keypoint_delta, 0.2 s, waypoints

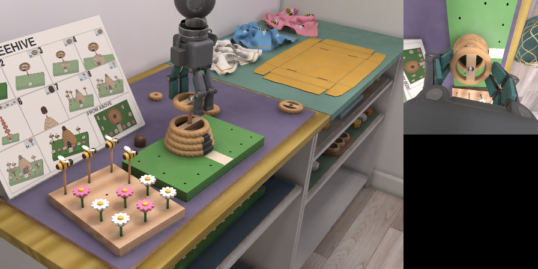R -2 497 1048, 0 100 0, 62 0 -78, 80. Camera 1414, 2 49 87, 100 -5 0

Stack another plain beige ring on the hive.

R500520500506501492493501509
